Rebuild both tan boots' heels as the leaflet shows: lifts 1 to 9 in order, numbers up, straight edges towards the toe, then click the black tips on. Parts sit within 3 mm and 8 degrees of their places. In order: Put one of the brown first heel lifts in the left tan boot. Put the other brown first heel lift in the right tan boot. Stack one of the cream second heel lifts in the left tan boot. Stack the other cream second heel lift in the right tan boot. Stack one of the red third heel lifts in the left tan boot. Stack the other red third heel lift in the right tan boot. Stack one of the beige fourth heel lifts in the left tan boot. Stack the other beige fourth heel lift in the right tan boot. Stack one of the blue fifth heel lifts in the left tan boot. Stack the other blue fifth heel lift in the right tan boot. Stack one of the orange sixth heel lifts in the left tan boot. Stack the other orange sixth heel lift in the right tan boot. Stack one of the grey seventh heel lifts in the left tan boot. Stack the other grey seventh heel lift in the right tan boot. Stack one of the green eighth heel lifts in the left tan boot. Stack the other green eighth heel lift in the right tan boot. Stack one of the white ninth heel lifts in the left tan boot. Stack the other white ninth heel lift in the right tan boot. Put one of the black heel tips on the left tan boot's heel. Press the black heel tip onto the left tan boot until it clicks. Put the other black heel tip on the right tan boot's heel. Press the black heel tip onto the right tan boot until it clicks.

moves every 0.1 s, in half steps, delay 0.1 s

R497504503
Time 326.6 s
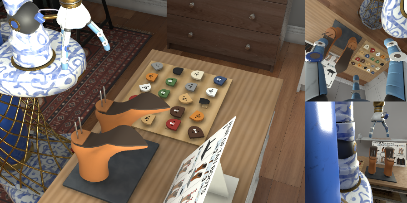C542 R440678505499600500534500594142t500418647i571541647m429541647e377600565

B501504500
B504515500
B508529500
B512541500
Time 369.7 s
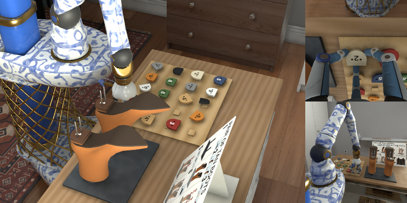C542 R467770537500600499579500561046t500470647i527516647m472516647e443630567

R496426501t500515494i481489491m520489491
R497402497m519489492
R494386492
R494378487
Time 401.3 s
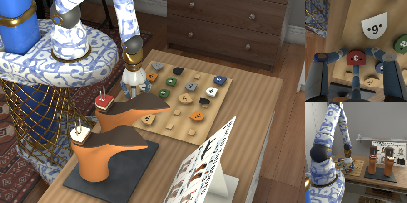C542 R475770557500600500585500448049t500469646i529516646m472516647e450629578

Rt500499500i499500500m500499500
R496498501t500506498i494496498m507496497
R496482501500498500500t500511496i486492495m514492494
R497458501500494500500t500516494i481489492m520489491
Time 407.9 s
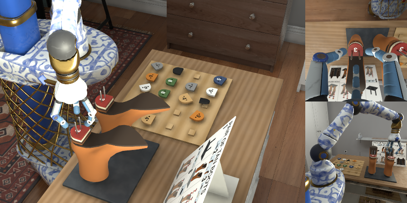C542 R439707469500600500580500559054t500465646i530518647m469518647e427631554

R563446588
R571462599
R577482606
R577498606
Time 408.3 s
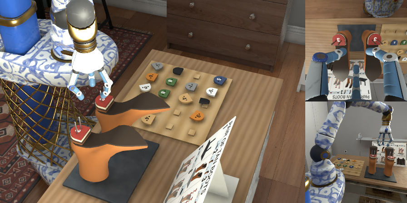C542 R452697485500600500580500560055t500465646i531518647m469518647e427624566

R578520604
R575538600
R569560592501498498500
R563578586
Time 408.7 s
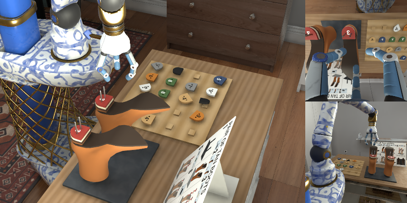C542 R469700507499600500580501559055t500465646i531518647m469518647e425619579

R553594572
R545608560
R534618548
R525624536e588540467
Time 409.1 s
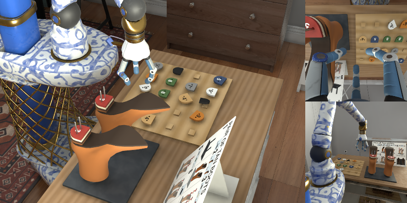C542 R482723524500600500580500560055t500465646i531518647m469518647e432620581

R519626526
R511622517
R503604510
R501584504
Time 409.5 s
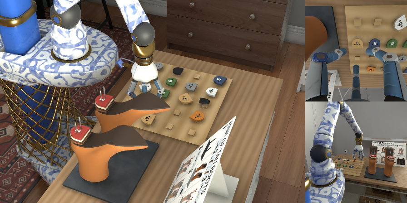C542 R486746529500600500580500560055t500465646i531518647m469518647e442626576

R499556502
R498532499
R496518499
R497510501
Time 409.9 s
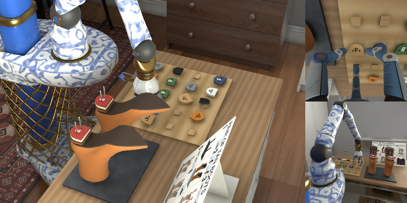C542 R487759529500600500580500560055t500465646i531518647m469518647e449631571

R497504501
hold
hold
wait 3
R498500499
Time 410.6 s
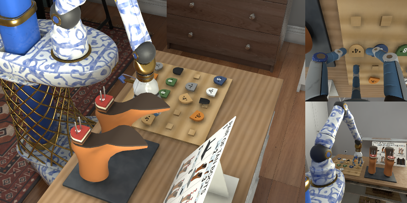C542 R487760529500600500580500560055t500465646i531518647m469518647e449632570

hold
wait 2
R498522499
R498542499500498500500
R498548499
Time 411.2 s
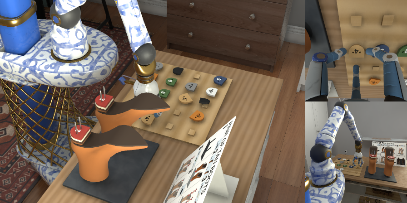C542 R487763529500600500580500560055t500465646i531518647m469518647e450632569

R497538501
R497522501
hold
hold
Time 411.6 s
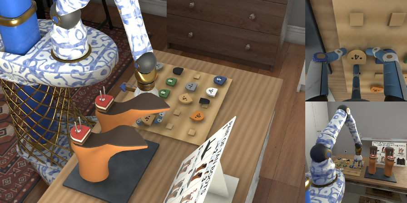C542 R487770529500600500579500561055t500465646i531518647m469518647e454637565

hold
R496502501t500504500i496497500m504497500
R496504501
Rt500504500i496497500m505497500
Rt500504500i496498500m505498500
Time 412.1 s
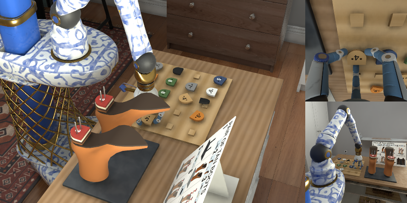C542 R487770529500600500579500561048t500468646i527516647m473515647e454637565

Rt500504500i496498500m504498500
R497498501t500504500i500501500m500500499
R497480501t500505498i492496497m508496497
R497458501t500510496i485491493m516491493
R496428501t500514494i479488490m521488490
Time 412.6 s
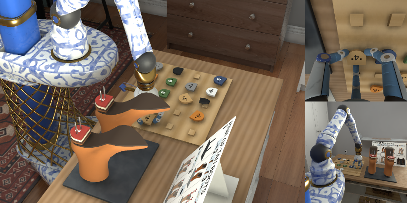C542 R487769529500600500579500561044t500471646i526515647m474515647e453636566

R496404499i480489491
R492386497i481490492m520489491
R489378494e473474535
R487374489
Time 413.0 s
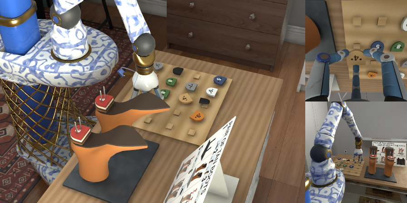C542 R486746528501600500579500561041t500472646i525514646m475514646e440624577

R486374486
R478378479
R471378473
R461386465
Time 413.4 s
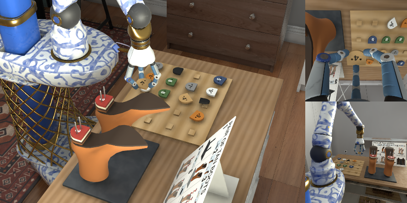C542 R484723525501600500579500561041t500472646i525514646m475514646e431620582

R451396458500502500500
R434416445
R421444436
R412488435
